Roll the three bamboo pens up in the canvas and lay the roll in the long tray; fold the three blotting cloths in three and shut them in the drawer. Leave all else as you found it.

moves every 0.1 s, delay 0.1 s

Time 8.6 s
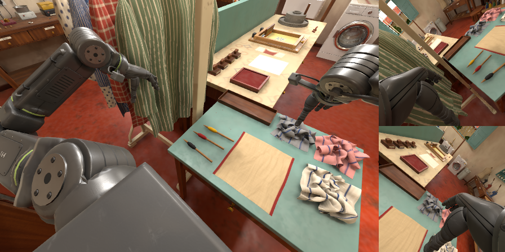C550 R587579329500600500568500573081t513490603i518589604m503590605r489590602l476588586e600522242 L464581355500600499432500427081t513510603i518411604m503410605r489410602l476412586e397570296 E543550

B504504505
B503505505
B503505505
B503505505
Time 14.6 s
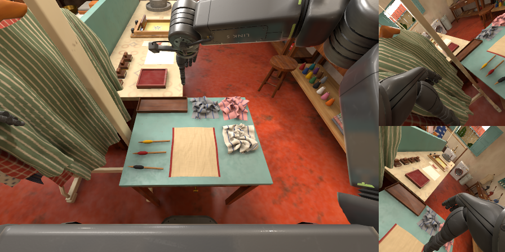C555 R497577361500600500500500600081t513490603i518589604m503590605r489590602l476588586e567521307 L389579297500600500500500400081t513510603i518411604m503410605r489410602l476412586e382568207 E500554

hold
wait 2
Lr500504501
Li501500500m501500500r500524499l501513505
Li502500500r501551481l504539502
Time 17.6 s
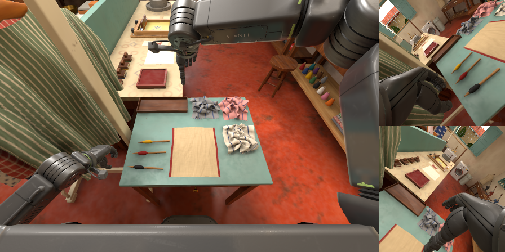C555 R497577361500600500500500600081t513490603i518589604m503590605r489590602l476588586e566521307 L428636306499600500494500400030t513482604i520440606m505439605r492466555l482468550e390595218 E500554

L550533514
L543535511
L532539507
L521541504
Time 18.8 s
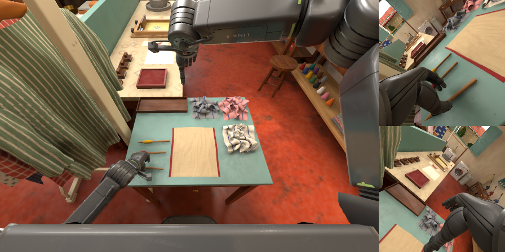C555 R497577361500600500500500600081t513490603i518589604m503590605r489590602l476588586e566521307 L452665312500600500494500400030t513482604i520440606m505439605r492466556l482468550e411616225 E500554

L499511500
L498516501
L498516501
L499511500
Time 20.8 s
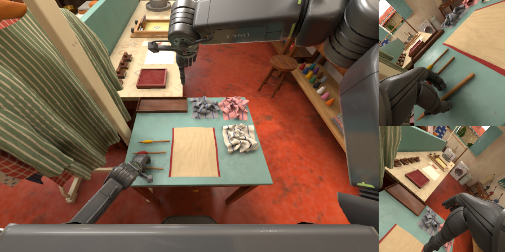C555 R497577361500600500500500600081t513490603i518589604m503590605r489590602l476588586e566521307 L452672313500600500494500400030t513482604i520440606m505439605r492466556l482468550e412617225 E500554

L501502499
L501502499
L501502499
hold
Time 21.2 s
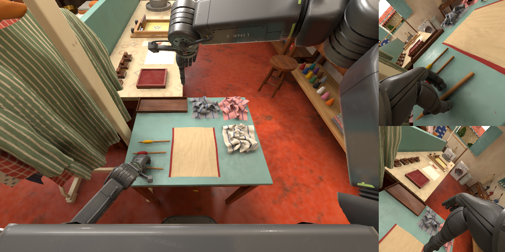C555 R497577361500600500500500600081t513490603i518589604m503590605r489590602l476588586e566521307 L452673313500600500494500400030t513482604i520440606m505439605r492466556l482468550e413617225 E500554

L501499499i500499500
hold
Lt500501500i501499500
hold
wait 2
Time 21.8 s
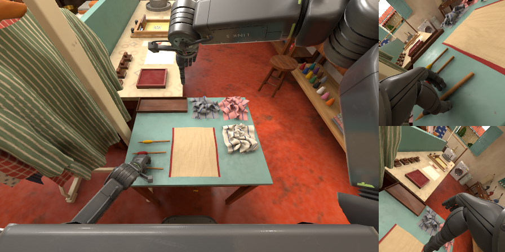C555 R497577361500600500500500600081t513490603i518589604m503590605r489590602l476588586e566521307 L452673313500600500494500400031t513482604i520439606m505439605r492466556l482468550e413617225 E500554

L500500499t500499500i499502500m500501500
Lt500495500i499506500m500505500
hold
Lt500495500i500506500m500505500
Lt500496500i500506500m500505500
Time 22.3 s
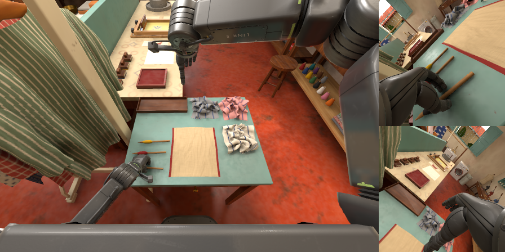C555 R497577361500600500500500600081t513490603i518589604m503590605r489590602l476588586e566521307 L452673313500600500494500400023t513479604i520444606m505443605r492466556l482468550e413617225 E500554

Lt500496500i500506500m500505500
Lt500496500i500507500m500505500
Lt500495500i500507499m500505500
Lt500500499i500503499m500505500
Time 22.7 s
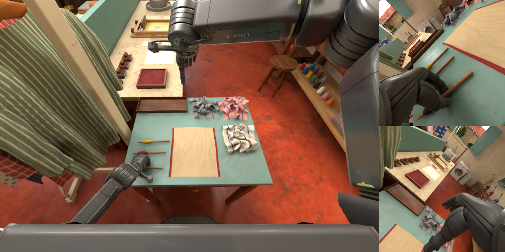C555 R497577361500600500500500600081t513490603i518589604m503590605r489590602l476588586e566521307 L452673313500600500494500400015t513476605i520449606m505448606r492466556l482468550e413617225 E500554

Lt500496499i500504499m500501499
Lt501491497i499505498m500502498r500500498l501499499
Lt501486496i499507498m500504497l501500498
Lt502485496r500500497
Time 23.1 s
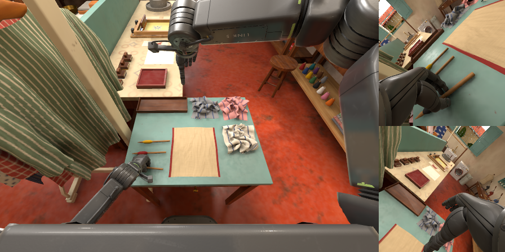C555 R497577361500600500500500600081t513490603i518589604m503590605r489590602l476588586e566521307 L452673313500600500494500400013t512476604i520451606m506449605r492466555l482467550e413617225 E500554

Lt502487497m499506498l501500498
Lr500500498l501500498
Lr500500498
Lt502487496i498507497r500500498l500500498
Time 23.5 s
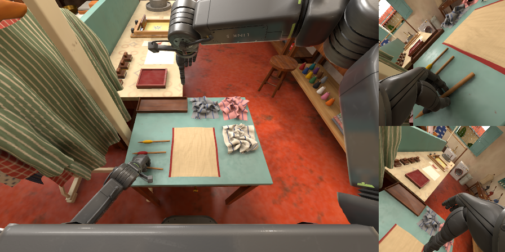C555 R497577361500600500500500600081t513490603i518589604m503590605r489590602l476588586e566521307 L452673313500600500494500400012t512475605i521451606m505450605r492466552l483467547e413617225 E500554

hold
Lr500500498l500500498
hold
Li499508498r500500498l500499498
hold
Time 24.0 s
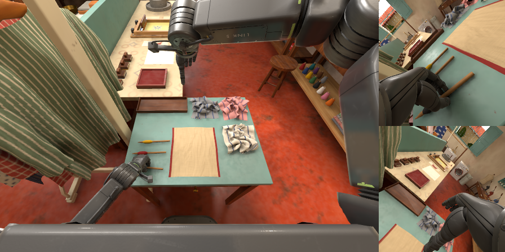C555 R497577361500600500500500600081t513490603i518589604m503590605r489590602l476588586e566521307 L452673313500600500494500400012t512475604i520451606m505450605r492467550l483467545e413617225 E500554

hold
Lr500499499l500499499
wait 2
L501495499
L502489499r499499499l500499500
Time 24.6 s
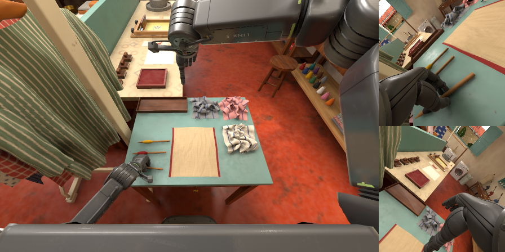C555 R497577361500600500500500600081t513490603i518589604m503590605r489590602l476588586e566521307 L452673313500600500494500400012t512475604i520451606m505450605r492466548l482466543e413617225 E500554

L502484499
L502482499
L502482499
L502483499
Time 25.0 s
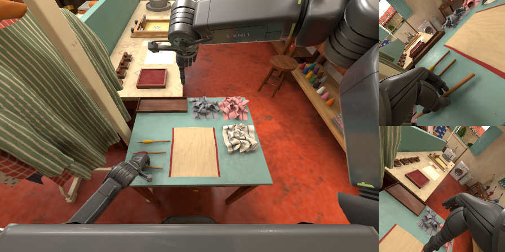C555 R497577361500600500500500600081t513490603i518589604m503590605r489590602l476588586e566521307 L452668313500600500494500400012t512475604i521451606m505450605r491465547l482465543e412617225 E500554

L502488499
hold
hold
hold
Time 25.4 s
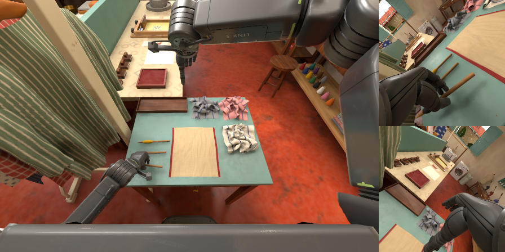C555 R497577361500600500500500600081t513490603i518589604m503590605r489590602l476588586e566521307 L452664313500600500494500400012t512475604i521451606m505450605r491465547l482465543e411616225 E500554

L509498501
L518497502
L530497503500499500500
L537496504
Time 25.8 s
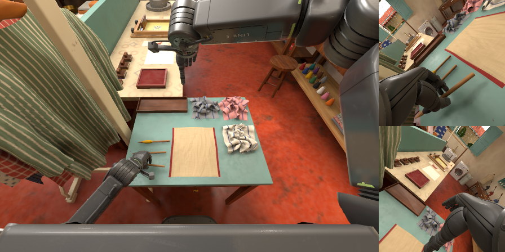C555 R497577361500600500500500600081t513490603i518589604m503590605r489590602l476588586e566521307 L455664313500600500494500400012t512475604i521451606m505450605r491465547l482465543e413617226 E500554

L541497504500498500500
L542496504
L542497504500498500500
L541497504
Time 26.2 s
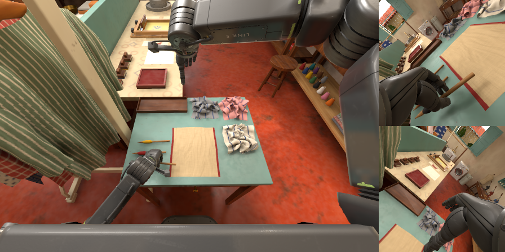C555 R497577361500600500500500600081t513490603i518589604m503590605r489590602l476588586e566521307 L468663315500600500496500400012t512475604i521451606m505450605r491465547l482465543e424623229 E500554

L541498504500498499500
L540499504
L540499505e531506514
L539499505500499500500e530504515
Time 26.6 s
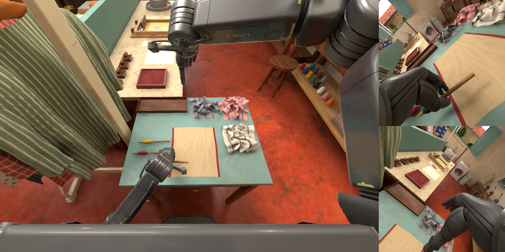C555 R497577361500600500500500600081t513490603i518589604m503590605r489590602l476588586e566521307 L482662316500600500498500400012t512475604i521451606m505450605r491465547l482465543e436626233 E500554

L538500505
L537501504500499500500
L537507505
L536513504t503487497i498508497r500499499
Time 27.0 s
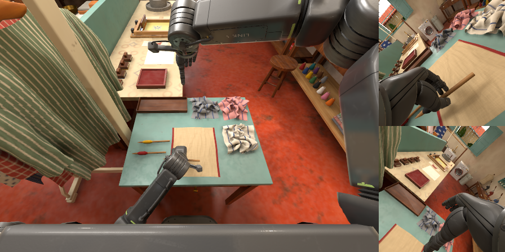C555 R497577361500600500500500600081t513490603i518589604m503590605r489590602l476588586e566521307 L495663319500600499499499400012t512475604i521451606m505450605r491465547l482465543e446628238 E500554

L531515504
L524514503
L514509501
L506504500
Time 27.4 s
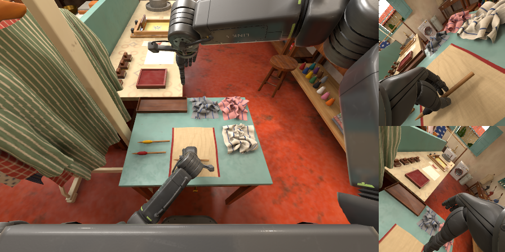C555 R497577361500600500500500600081t513490603i518589604m503590605r489590602l476588586e566521307 L507668320500600499500499400012t513475605i520451606m505450605r491464547l482465543e455627241 E500554

hold
hold
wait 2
L500502499500499500500
L499504499
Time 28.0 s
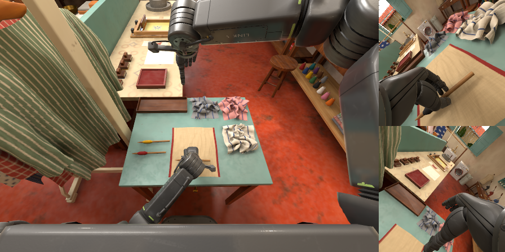C555 R497577361500600500500500600081t513490603i518589604m503590605r489590602l476588586e566521307 L508669321500600500500500400012t513475605i520451606m505450605r491464547l482465543e456627241 E500554

L499506499
L499506499501499500500
L499507498
L500506498501498500500
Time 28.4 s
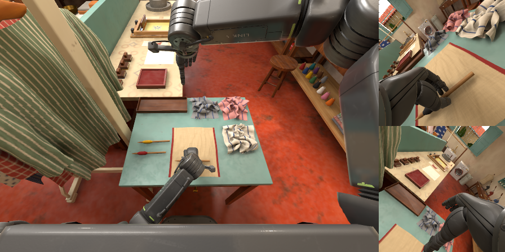C555 R497577361500600500500500600081t513490603i518589604m503590605r489590602l476588586e566521307 L507671321500600500501500400012t513475605i520451606m505450605r491464547l482465543e456627241 E500554

L500504498500499500500
hold
hold
hold
Lt501490497i499506498m500503499
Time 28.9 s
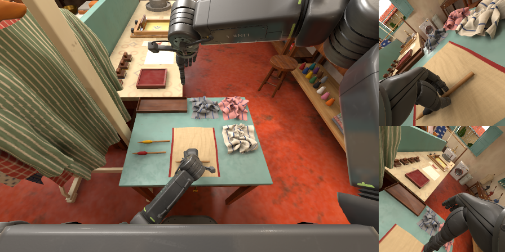C555 R497577361500600500500500600081t513490603i518589604m503590605r489590602l476588586e566521307 L507672320500600500502500400012t513475605i520451606m505450605r491464547l482465543e457627240 E500554

Lt500496499i499502499m500501499
Lt500501500i500499500m500499500
Lt500501500i500499500m500499500
Lt500502500i500498500m500498500
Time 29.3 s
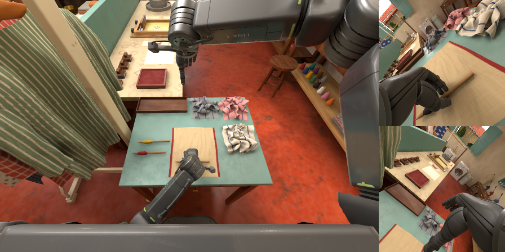C555 R497577361500600500500500600081t513490603i518589604m503590605r489590602l476588586e566521307 L507672320500600500502500400015t513477605i520450606m505449605r491464547l482465543e457627240 E500554

Lt500502500i500498500m500497500
Lt500505500i500493500m500494500r500501501l500501501
Li500491500m500493500l500500502
Lt500503500r500500504l500501503
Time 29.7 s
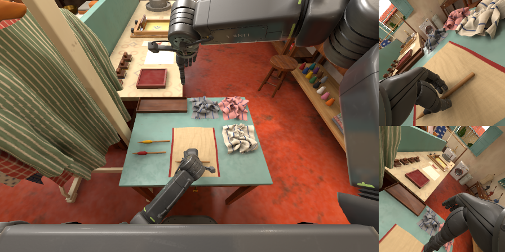C555 R497577361500600500500500600081t513490603i518589604m503590605r489590602l476588586e566521307 L507672320500600500502500400023t513480605i520446606m505445605r491465547l482465543e457627240 E500554

Lm500497500r500501503l501502504
Lt500499499i500499499r500501506l501502504
Ll500500502
Lr500500504l500500502
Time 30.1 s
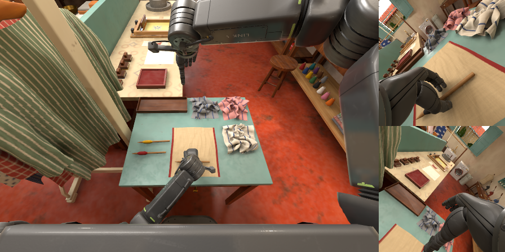C555 R497577361500600500500500600081t513490603i518589604m503590605r489590602l476588586e566521307 L507672320500600500502500400029t513482605i520440606m505441605r492466551l482467547e457627240 E500554

hold
Ll501501502
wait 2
L499494500
L499487500
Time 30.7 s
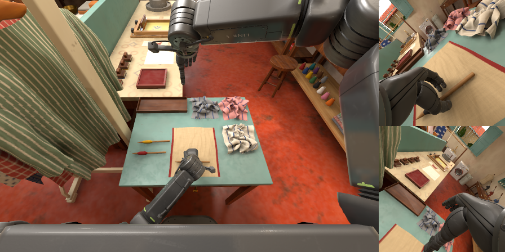C555 R497577361500600500500500600081t513490603i518589604m503590605r489590602l476588586e566521307 L507672320500600500502500400028t513481604i520440605m505441605r492466555l482468550e457627240 E500554

L499481500
L497478501
L489478502
L479480504500499500500e486501504
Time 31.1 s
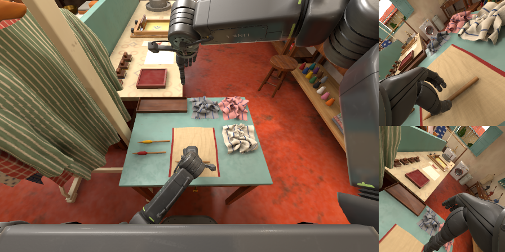C555 R497577361500600500500500600081t513490603i518589604m503590605r489590602l476588586e566521307 L507666321500600500502500400028t513481604i520440605m505441605r492466555l482468550e457627241 E500554

L465483507
L454486509
L447489510500499500500
L445492511
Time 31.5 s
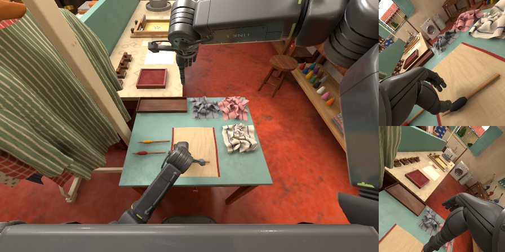C555 R497577361500600500500500600081t513490603i518589604m503590605r489590602l476588586e566521307 L497661323500600500503500400028t513481604i520440605m505441605r492466555l482468550e450628241 E500554

L445496511
L445500511500499501500
L445503511
L444506512e463492501
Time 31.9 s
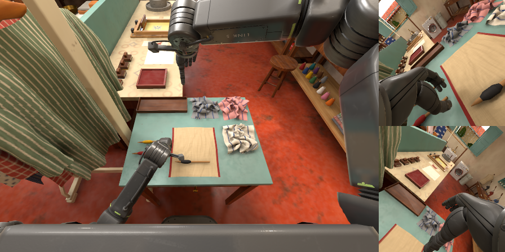C555 R497577361500600500500500600081t513490603i518589604m503590605r489590602l476588586e566521307 L476659327500600500504500400028t513481604i520440605m505441605r492466555l482468550e438627241 E500554

L447508511500499500500e464491501
L452509510
L465509507501499500500
L477510504
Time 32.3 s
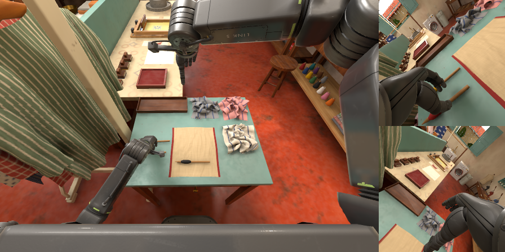C555 R497577361500600500500500600081t513490603i518589604m503590605r489590602l476588586e566521307 L460662331500600500504500400028t513481604i520440605m505441605r492466555l482468550e426624241 E500554

L489512501
L495514499
L498516499
L499517499
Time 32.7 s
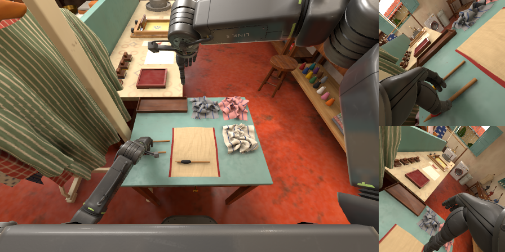C555 R497577361500600500500500600081t513490603i518589604m503590605r489590602l476588586e566521307 L453666332500600500505500400028t513481604i520440605m505441605r492466555l482468550e423623240 E500554

L500516499
L500513499
L500508499
hold
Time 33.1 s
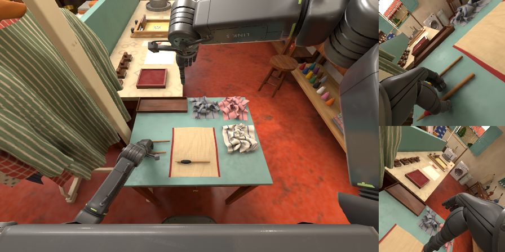C555 R497577361500600500500500600081t513490603i518589604m503590605r489590602l476588586e566521307 L453672332500600500505500400028t513481604i520440605m505441605r492466555l482468550e424623239 E500554

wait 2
Lt500498500i500502500m500503500
Lt500496500i500504500m500505500
Lm500505500
Lt500497501i500504501m500505500
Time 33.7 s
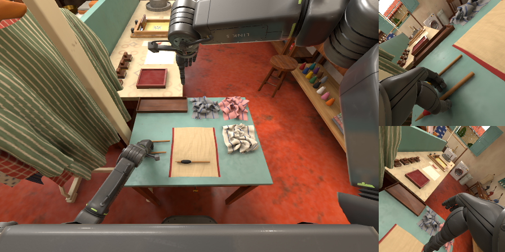C555 R497577361500600500500500600081t513490603i518589604m503590605r489590602l476588586e566521307 L453673332500600500505500400026t513480604i520441605m505442605r492466555l482468550e424623239 E500554

Lt500497501i500504501m500505500
Lt500496500i500505500m500505500
Lt500494500i500507500m500505500
Lt500498499i500507499m500501499
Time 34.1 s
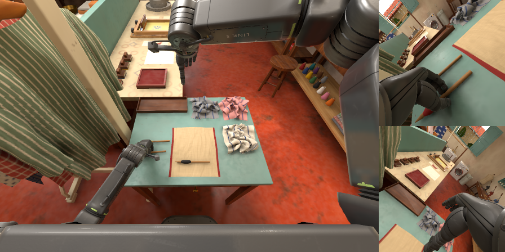C555 R497577361500600500500500600081t513490603i518589604m503590605r489590602l476588586e566521307 L453673332500600500505500400016t513476605i520447606m505449606r492466555l482468550e424623239 E500554

Lt500497499i499502499m500502499
L501500499t500492497i499503498m500504498r500500499l500500499
Lt501486496i499503498m500506498r500500497l500500498
Lt502485496i499506498m500506497
